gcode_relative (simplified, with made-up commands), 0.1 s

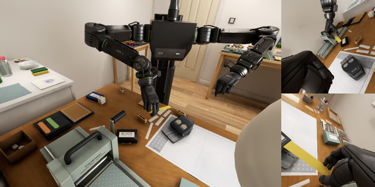R 546 -136 150, -1 0 -100, 93 36 -1, 18, tips 12 23 105, 20 53 105, 6 55 105, -8 34 54, -18 33 49. L 477 169 203, 10 -16 -98, -50 84 -19, 0, tips 18 -37 67, 14 -40 105, 5 -37 63, -9 -34 55, -19 -32 50. Base. Camera 999 -198 520, -85 2 -53, 0 100 4

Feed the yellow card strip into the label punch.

T1 G91 G1 X5.8 Y8.6 Z0.5 A0.0 B0.0 C1.4 S3.3
T2 G91 G1 X0.1 Y0.3 Z-0.1
